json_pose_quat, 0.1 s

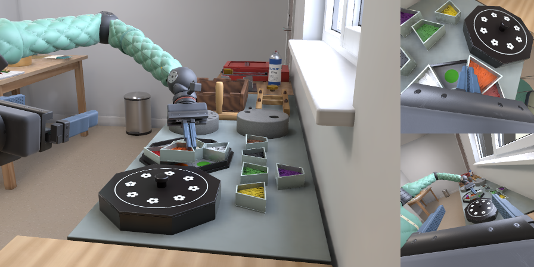R 613 -245 292, 14 99 -7, 98 -15 -12, 110. L 706 276 68, 26 -68 -69, -93 -36 1, 2. Camera 914 -762 437, -17 94 -30, 98 17 0
{"right": {"position": [0.613, -0.245, 0.292], "rotation": [0.477, -0.579, -0.446, -0.488], "gripper": 0.110}, "left": {"position": [0.706, 0.276, 0.068], "rotation": [0.224, 0.759, -0.519, 0.322], "gripper": 0.002}}

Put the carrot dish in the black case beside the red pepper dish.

{"right": {"position": [0.613, -0.244, 0.292], "rotation": [0.477, -0.579, -0.447, -0.488]}, "left": {"position": [0.705, 0.277, 0.057], "gripper": 0.000}}
